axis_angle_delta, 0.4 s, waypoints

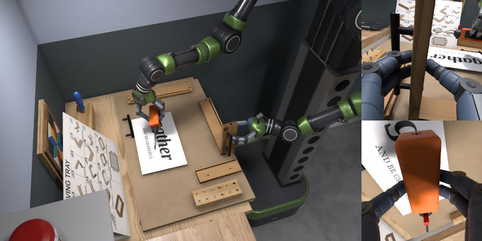R 633 -25 993, -20 20 -96, -94 22 25, 35, tips 0 -25 145, 12 27 146, -12 27 146. L 362 154 985, 100 8 -2, 8 -100 1, 9, tips 0 11 144, 12 -15 145, -12 -16 145. Base. Camera 734 798 1951, -16 -62 -77, -96 28 -3

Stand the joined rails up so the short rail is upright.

right position: 0.0 0.0 0.1; gripper: 2.0; thumb: 0.0 3.7 -1.8; index: 0.0 -3.1 -1.3; middle: 0.0 -3.1 -1.3
left position: -0.1 0.1 -0.1; rotation: -0.09 -0.94 0.34 1.3; gripper: 0.0; thumb: 0.0 -2.7 -1.5; index: 0.0 3.1 -1.8; middle: 0.0 3.0 -1.7
base: 0.0 0.0 0.0
